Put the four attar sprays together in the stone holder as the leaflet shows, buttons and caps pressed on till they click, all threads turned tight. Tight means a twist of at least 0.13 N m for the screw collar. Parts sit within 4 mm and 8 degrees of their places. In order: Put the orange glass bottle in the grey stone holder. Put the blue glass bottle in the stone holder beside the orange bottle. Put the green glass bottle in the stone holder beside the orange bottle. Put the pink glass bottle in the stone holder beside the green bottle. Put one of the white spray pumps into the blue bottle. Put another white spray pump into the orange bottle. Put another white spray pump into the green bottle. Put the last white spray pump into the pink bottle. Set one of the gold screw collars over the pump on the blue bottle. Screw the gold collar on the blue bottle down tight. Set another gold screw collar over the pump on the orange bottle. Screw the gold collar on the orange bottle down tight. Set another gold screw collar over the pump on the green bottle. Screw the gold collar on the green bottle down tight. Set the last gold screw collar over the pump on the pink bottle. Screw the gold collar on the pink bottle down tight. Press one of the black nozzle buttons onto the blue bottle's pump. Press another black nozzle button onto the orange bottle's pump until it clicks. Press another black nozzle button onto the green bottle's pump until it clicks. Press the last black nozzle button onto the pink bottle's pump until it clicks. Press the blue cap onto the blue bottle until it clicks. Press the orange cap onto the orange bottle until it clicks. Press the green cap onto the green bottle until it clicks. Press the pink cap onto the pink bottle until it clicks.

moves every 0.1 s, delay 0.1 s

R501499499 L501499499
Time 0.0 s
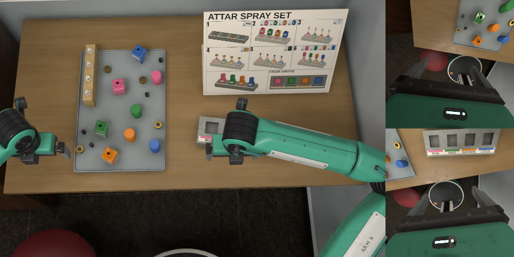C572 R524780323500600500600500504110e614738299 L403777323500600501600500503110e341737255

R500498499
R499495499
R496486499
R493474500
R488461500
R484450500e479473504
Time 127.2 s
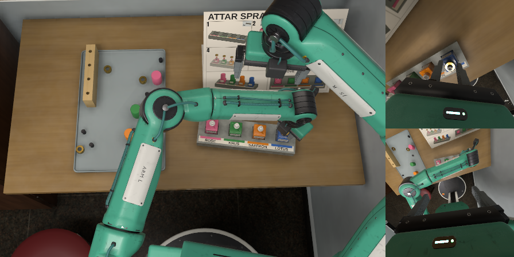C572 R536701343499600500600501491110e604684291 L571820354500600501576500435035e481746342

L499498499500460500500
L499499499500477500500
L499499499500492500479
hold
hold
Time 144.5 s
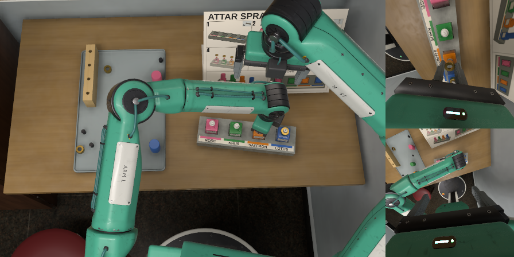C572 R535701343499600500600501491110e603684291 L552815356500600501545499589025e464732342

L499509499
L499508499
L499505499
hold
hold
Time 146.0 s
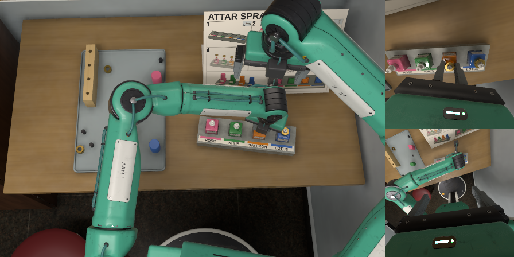C572 R535701343499600500600501491110e603684291 L553819356501600501584500445025e462743345

L499502499500560501500
L499502499500561501500e499511502
L499502499500561501500
L499502499500560501500e501511502
L499502499500560501500
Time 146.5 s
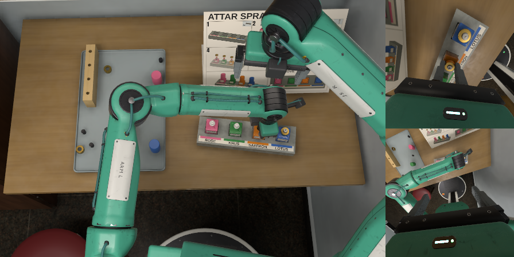C572 R536701343499600500600501491110e603684291 L553819356501600501501501400025e461747346

L499502499500561501500e500507501
L499502499500561501500
L499502499500560501500e501508501
L499502499500560500500
L499502499500561500500e500508501
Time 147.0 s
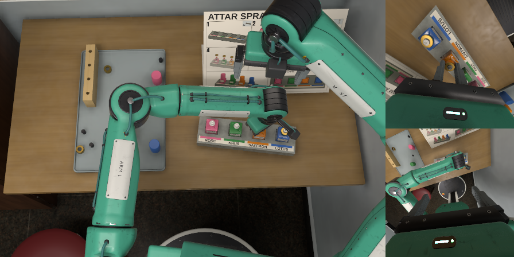C572 R535701343499600500600501491110e604684291 L553819356500600501412501452025e461750346

L499502499500561501500
L499502499500561501500e499505500
L499502499500560501500
L499502499500559501500
L499502499500551500500e501506501
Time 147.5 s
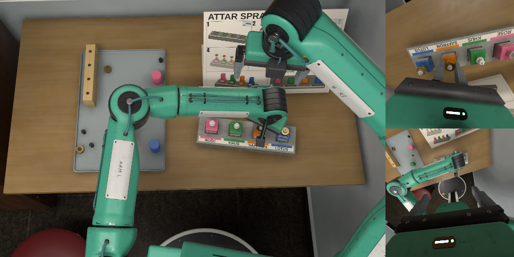C572 R536701343499600500600501491110e603685291 L552819356500600501417500556025e460753346

L499502499500539500500
L499502499500522500500
L499502499500509500510
hold
hold
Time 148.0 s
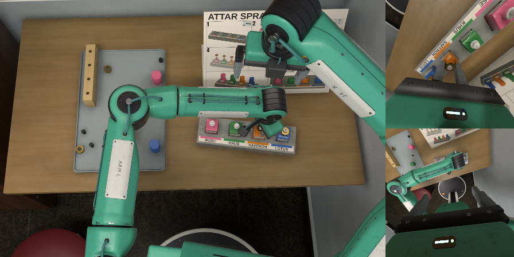C572 R535701343499600500600501491110e604684291 L552820356501600501452499588035e460754347

hold
hold
hold
hold
hold
L500498500500485500500
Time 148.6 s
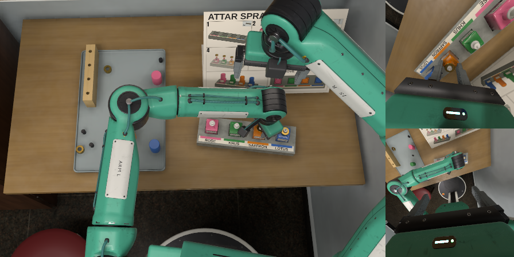C572 R535701343499600500600501491110e603684291 L552820356501600501452499588035e460754347

L500497500500469500500e502498500
L500497499500454500500
L500498499500445500500e501494499
L500499499500441500500
L500498500500439500500e502495499
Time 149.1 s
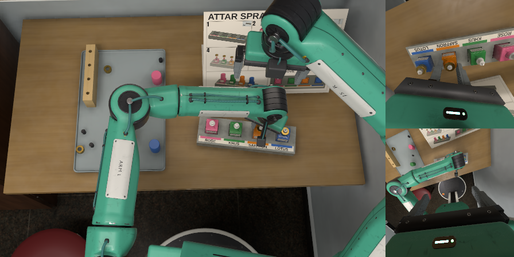C572 R536701343499600500600501491110e604684291 L552820356500600501406500535035e460753347

L499498499500439500500
L499499499500440500500e500494499
L499499499500440500500
L500499499500439500500
L500499499500439500500e502494499
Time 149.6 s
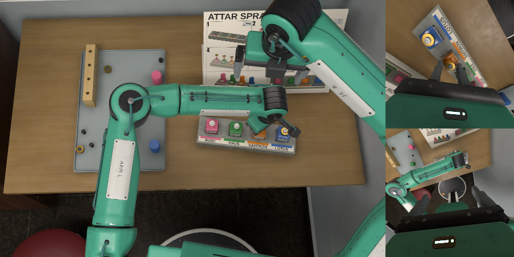C572 R536701343499600500600501491110e603684291 L552819356500600500427500432035e461750346

L500499499501439500500
L499499499501439500500e502493499
L499500498500439500500
L499499499500440499500e502494499
L500499499500440499500
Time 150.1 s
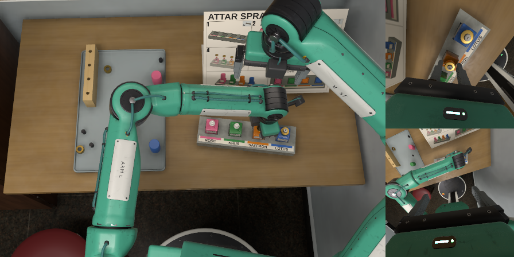C572 R535701343499600500600501491110e604684291 L553819356500600500529500404035e462746346

L500498499500439500500e503492498
L499499499500439500500e504491498
L499499499500439500500
L499499499500439500500e504489497
L499500499500440500500
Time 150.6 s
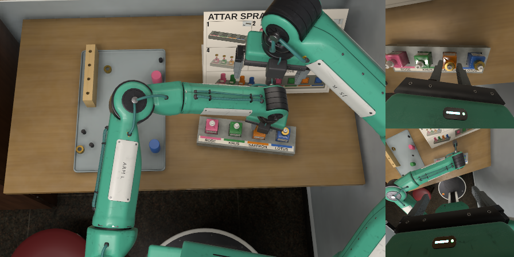C572 R536701343499600500600501491110e604684291 L553819356500600500599500484035e463741345

L500499499501440500500
L500499499501439500500e505490497
L500499499500441499500
L500499499500450499500e504489496
L499500499500461500500
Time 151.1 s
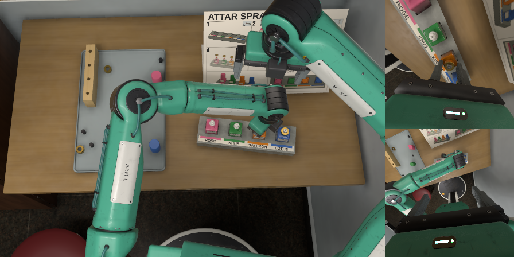C572 R536701343499600500600501491110e604684291 L553819356500600500561500579035e465735343

L499498499501477500500
L499499499500492500479
L499499499500499500500
hold
hold
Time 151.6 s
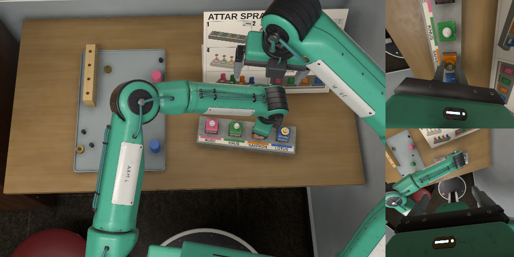C572 R535701343499600500600501491110e603684291 L552820356500600500536500593025e466732342

L500499499500503500500
L500499499500515500500
L499499499500530500500
L499499499500545500500e496511504
L500499499500555500500
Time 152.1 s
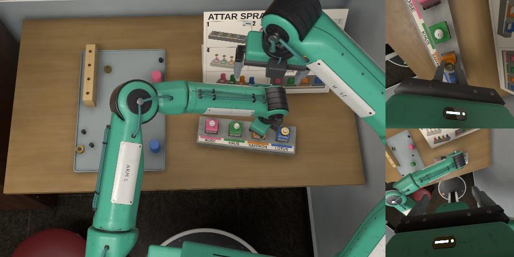C572 R536701343499600500600501491110e603684291 L552820356500600500563500578025e466734342

L500499499500559500500e496514504
L499499499499560500500
L499500499499561500500e497512503
L500500499500561500500
L500499499500561500500
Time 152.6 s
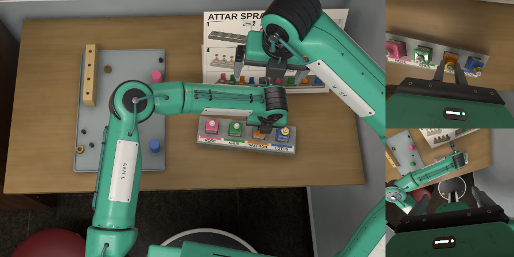C572 R535701344499600500600501491110e603684291 L552820356500600500598500481025e463740344

L500500499500560500500e498513503
L500500500500561500500
L500500500500561500500e500510502
L500500500500561500500
L500500499500560500500e498507501
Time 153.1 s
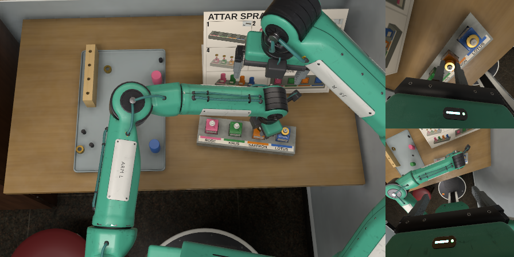C572 R535701343499600500600501491110e603684291 L552820356500600500527500404025e462746345

L499500499500561500500
L500500499500561500500e499507501
L500500499500561500500
L500500499500561500500
L500500499500561500500e500508501
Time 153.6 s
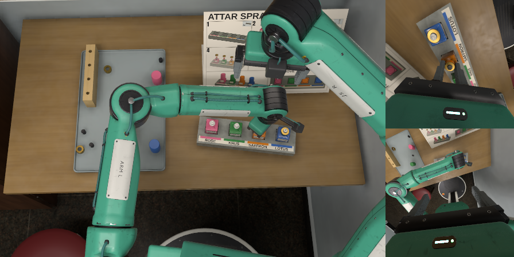C572 R535701343499600500600501491110e603684291 L552820356500600500426500433025e461749346

L500500499500560500500
L500500499500560500500e500504500
L499500499500561500500
L499500499500561500500e499507501
L499500500500559500500
